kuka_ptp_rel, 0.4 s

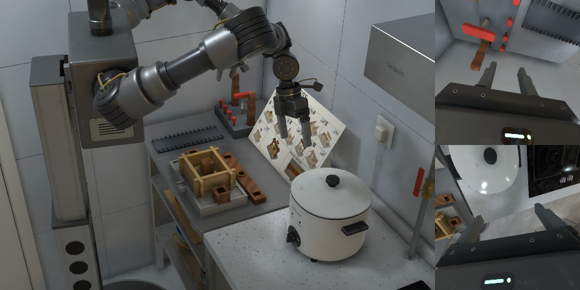R joints 126 17 -130 103 -73 17 150, 547 -266 409, 11 -31 -94, 23 -92 33, 110. L joints 102 38 -132 90 -76 0 63, 515 463 235, -9 38 -92, -97 -22 1, 46. Torso joints 921. Base. Camera 37 -1546 1316, 18 81 -56, 98 -22 0

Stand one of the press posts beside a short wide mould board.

R: PTP_REL {A1 0.03, A2 0.11, A3 0.00, A4 0.16, A5 0.02, A6 -0.07, A7 0.06}
L: PTP_REL {A1 -4.72, A2 -4.27, A3 -3.99, A4 -23.49, A5 2.43, A6 2.38, A7 -18.23}
